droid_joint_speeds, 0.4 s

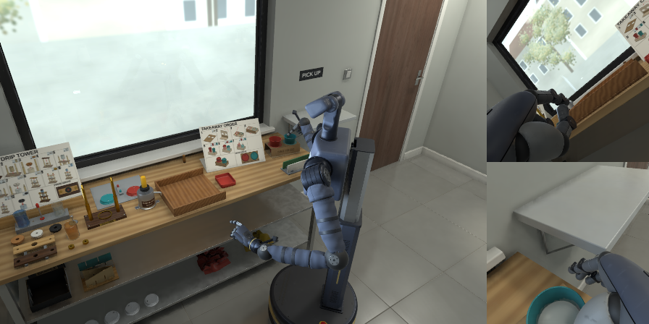R joints -2 28 60 101 5 -76 72, 318 -752 966, 61 -20 -77, -38 -92 -6, 96, tips 15 -13 123, 21 106 124, 4 106 126, -13 106 122, -28 104 102. L joints -33 34 5 111 -39 23 64, 417 264 863, 67 -34 -66, -56 36 -75, 0, tips 33 -78 94, 28 -110 121, 6 -40 64, -10 -37 59, -22 -38 54. Torso joints 739. Base. Camera 14 1469 2041, 25 -82 -51, -96 -29 1

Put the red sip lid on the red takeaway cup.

[0.00, 0.00, 0.01, 0.02, 0.00, -0.02, 0.00, 0.00, 0.000, 0.000, 0.000, 0.000, 0.000, 0.000, 0.000, 0.000, 0.000, 0.000, 0.000, 0.000, 0.000, 0.000, 0.000, 0.00, 0.00, 0.00, 0.00, 0.00, 0.00, 0.00, 1.00, 0.000, 0.000, 0.000, 0.000, 0.000, 0.000, 0.000, 0.000, 0.000, 0.000, 0.000, 0.000, 0.000, 0.000, 0.000, 0.000, 0.000, 0.000, 0.000]
